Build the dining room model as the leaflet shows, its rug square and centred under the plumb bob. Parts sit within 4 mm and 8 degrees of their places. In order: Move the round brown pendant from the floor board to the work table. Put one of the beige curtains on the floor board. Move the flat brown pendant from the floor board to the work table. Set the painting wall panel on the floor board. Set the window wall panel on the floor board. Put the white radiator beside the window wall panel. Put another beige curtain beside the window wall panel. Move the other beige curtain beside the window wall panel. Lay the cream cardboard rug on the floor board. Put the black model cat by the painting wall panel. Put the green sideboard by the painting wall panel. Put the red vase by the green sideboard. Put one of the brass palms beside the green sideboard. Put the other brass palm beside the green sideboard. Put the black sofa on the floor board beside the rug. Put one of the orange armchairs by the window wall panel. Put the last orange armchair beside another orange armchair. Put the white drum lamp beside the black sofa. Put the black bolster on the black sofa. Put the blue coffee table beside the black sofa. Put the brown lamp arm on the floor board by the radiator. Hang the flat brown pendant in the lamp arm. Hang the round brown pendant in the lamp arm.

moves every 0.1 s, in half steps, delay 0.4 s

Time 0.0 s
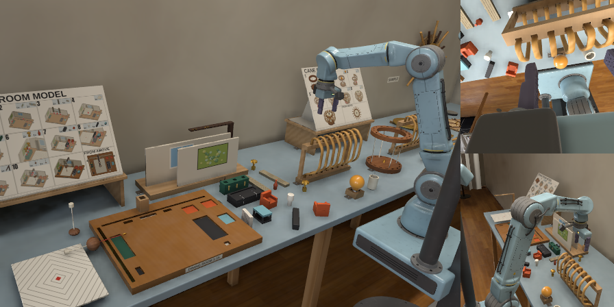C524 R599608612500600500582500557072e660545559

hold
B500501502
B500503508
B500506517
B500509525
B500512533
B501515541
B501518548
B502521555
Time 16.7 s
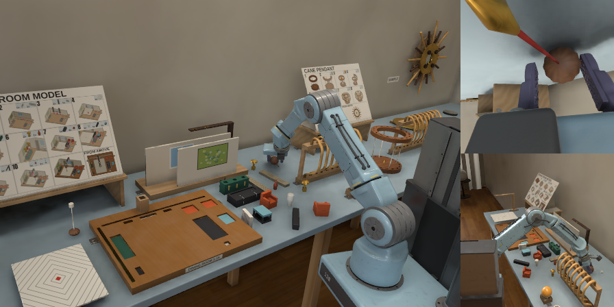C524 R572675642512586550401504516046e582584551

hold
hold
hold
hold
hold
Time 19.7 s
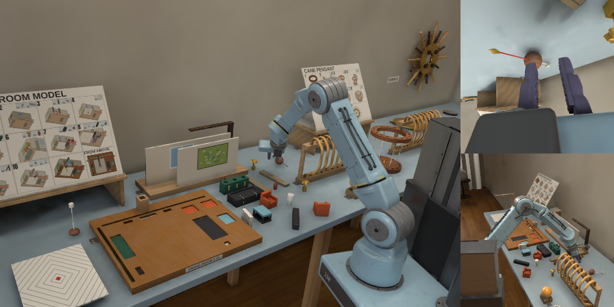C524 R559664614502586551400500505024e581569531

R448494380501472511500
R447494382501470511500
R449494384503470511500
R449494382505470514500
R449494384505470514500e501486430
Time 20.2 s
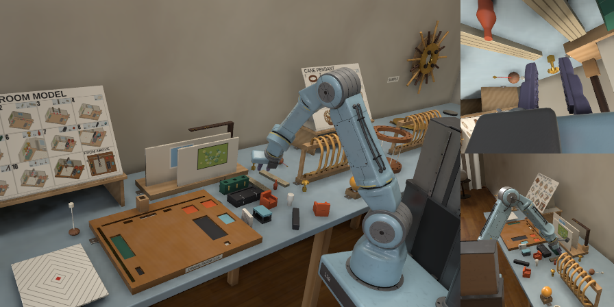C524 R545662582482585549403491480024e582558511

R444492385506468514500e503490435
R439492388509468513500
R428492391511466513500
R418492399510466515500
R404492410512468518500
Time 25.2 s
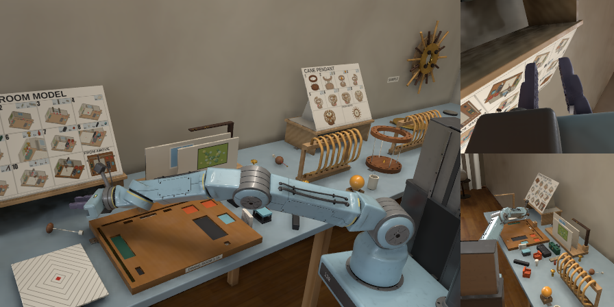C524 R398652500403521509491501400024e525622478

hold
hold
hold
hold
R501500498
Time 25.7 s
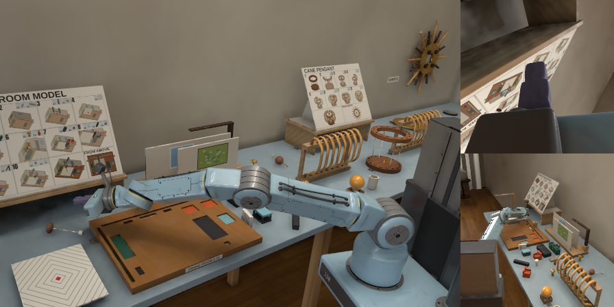C524 R398652500403521509491501400000e525622478

hold
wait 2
R528500518488502497537
R558502537477506494500e527416507
R583500552465510492500
R592506556455514490500
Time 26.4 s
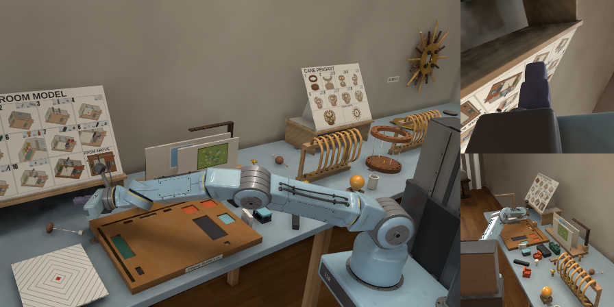C524 R398652499403521509491501400000e525622478

R604504566445518487500
R609504565438522483500
R610508567432528482500
R612506568428534482500
R612506568426538482500
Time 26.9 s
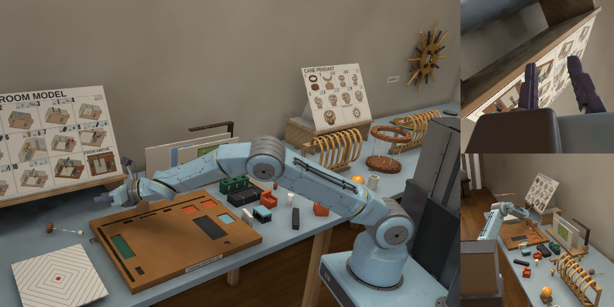C524 R423653515406533510477463410037e535597485

R609504565429540480500
R605504564431546481500
R603504563432550482500
R599506562433552480500
R599506562437556481500
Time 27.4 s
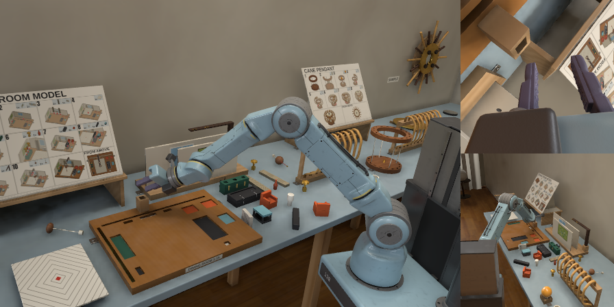C524 R450655531416553511448427456037e554577509

R598504560441558482500
R598504558443560480500
R599506562445566481500
R598504560449568482500
R600504560453568481500e536478495
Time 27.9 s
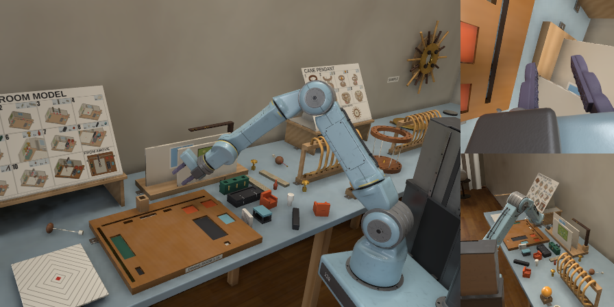C524 R477656547432572511433433532037e575570527

R603506563458572480500e528480487
R602504561462572481500e522482487
R606504566464574480500e518486488
R610502569468576481500e513488489
R610504567474576481500e510494494
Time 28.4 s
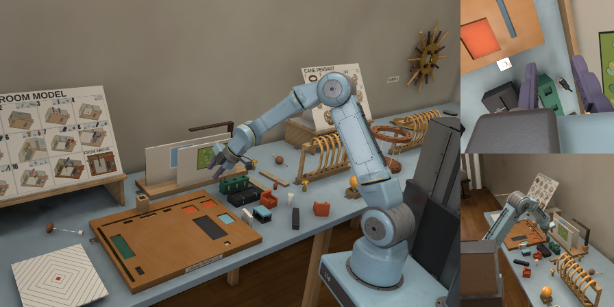C524 R507658565455589511472475593037e587564529

R615504571478576482500
R615502571482570483500
R610502569486562484500
R600504565490554485500
R577514550495542488500
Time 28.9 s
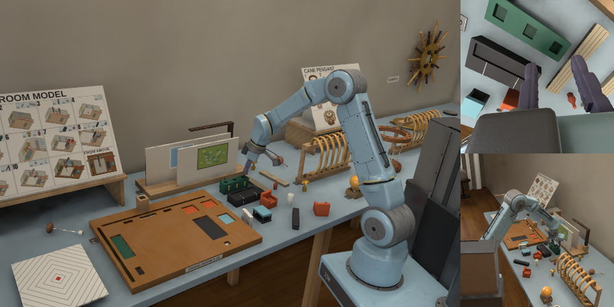C524 R537659583477597509539500592037e592561528

R549526532498528491500
R528538518498518493500
R516544511497514495500
R511542507499510496500
R508538508501504498500
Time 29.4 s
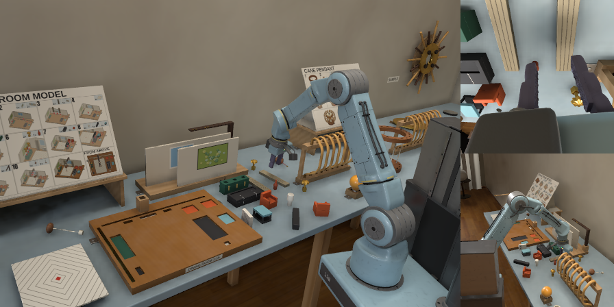C524 R558663595491599509572500569037e592563532

R504526507
hold
hold
hold
R500502500
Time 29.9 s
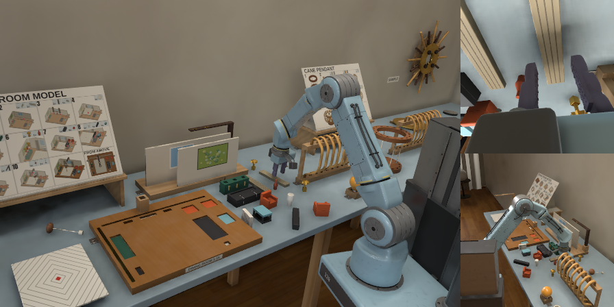C524 R560672597493599508576500565037e589568537

R499516502
R499530504
R497532503
R499524502
R501512502
R503504503
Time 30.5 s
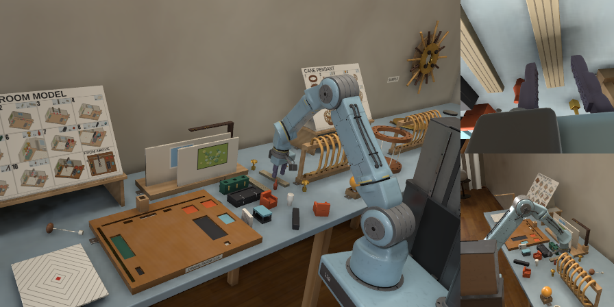C524 R560674598493599508576500565037e588570539

hold
hold
R500500500500500500463
hold
hold
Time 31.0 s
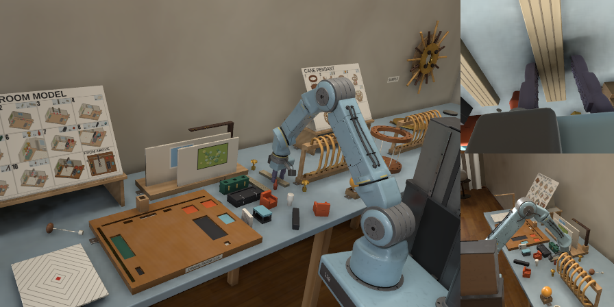C524 R560679598493599508576500565037e588571540

hold
hold
hold
hold
hold
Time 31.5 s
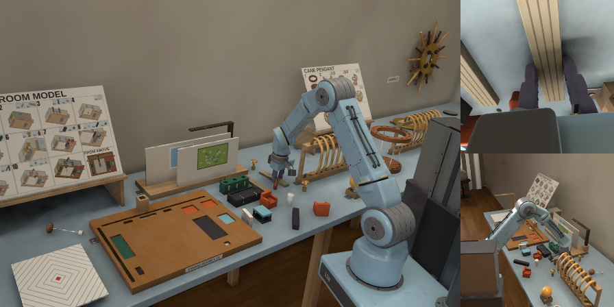C524 R560679598493599508576500565027e588571540

R500474500
R500446500501498502500
R498420499503486505500
R492408498502472507500
R480408490504466509500
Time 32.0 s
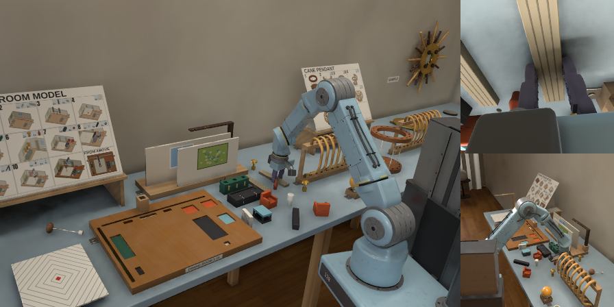C524 R560677598494599508576500565026e588570540

R466416480505464512500
R450434470507462512500
R437450464508460510500
R421468456511454513500
R408482448514446516500
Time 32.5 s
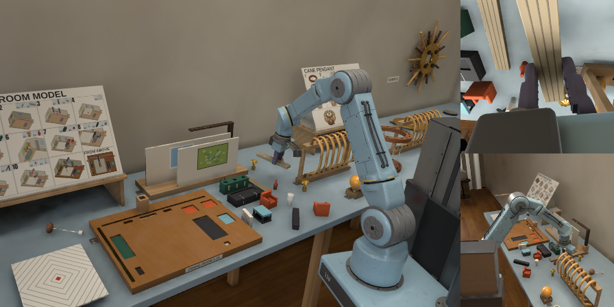C524 R555652595483598509556502583026e597561530

R402490442518442517500
R400496440522440518500
R402498442526440519500
R405498445528440520500
R409500446530442521500
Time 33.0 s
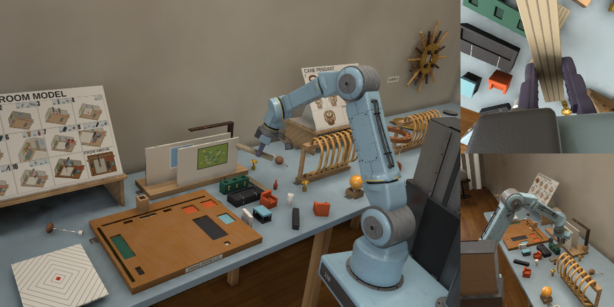C524 R534646584468594509516496599026e598558525

R411498447532444519500
R412498449534446520500
R414498452536446520500
R416498452540448519500
R414498450542450520500
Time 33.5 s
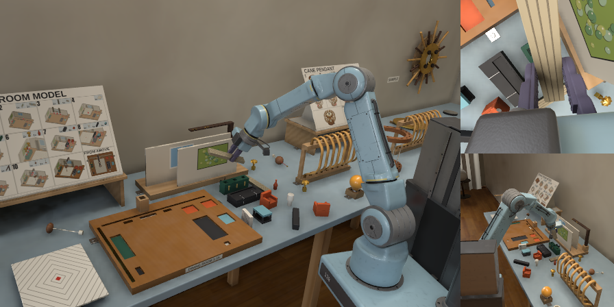C524 R509645569447584510465468588026e596560527

R414498450544452520500
R418496453546454521500
R416496450549458520500
R418496453551460520500
R416498450551462520500
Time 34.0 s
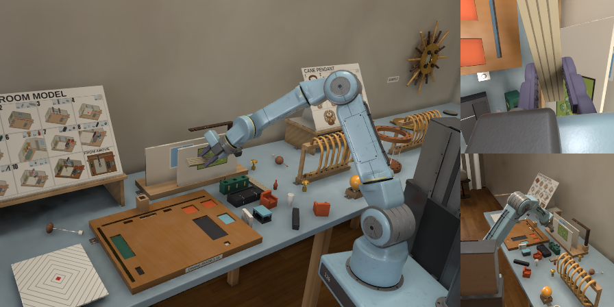C524 R483644554427568509439431539026e589566533

R418498453552464521500
R415498448555466519500
R412496449557468520500
R413496447559470520500
R413494447559474520500e427534443
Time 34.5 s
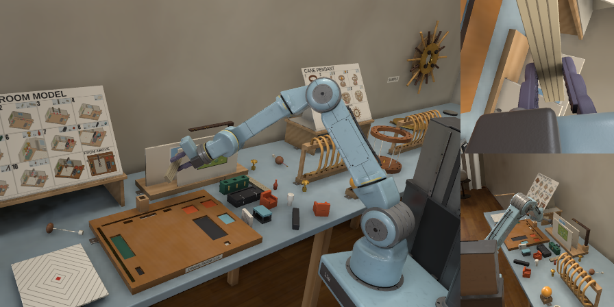C524 R461643540414550508450416479026e574572529

R408496444561478521500e424542438
R403496444561480521500
R398496439563482521500
R397496439561486521500
R395496438559488520500
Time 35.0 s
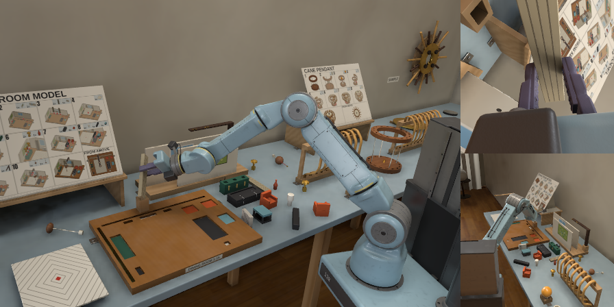C524 R439642527405531507473433431026e554580514

R398496441553492519500e434596436
R413498447541496515500
R429502458532498511500
R455514475523498508500e466574464
R474532489517498507500e480560476
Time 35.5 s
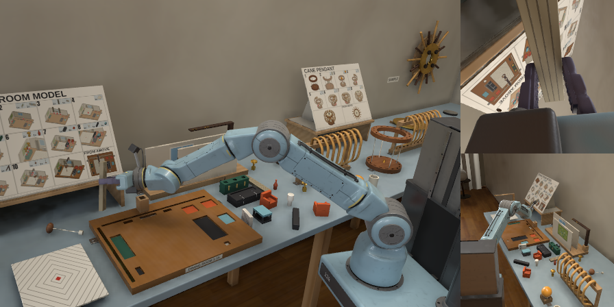C524 R408641509400508505494482402026e534601495

R488548497511500505500e486548490
R497552503508502502500
R499536502504500501500
hold
R501502502
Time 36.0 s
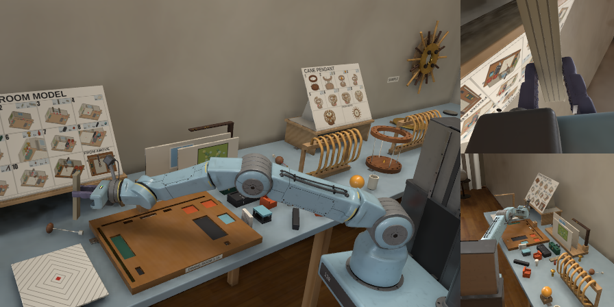C524 R399647503400502504496499400026e526620486

hold
hold
R499510502
R502522501
R504522499
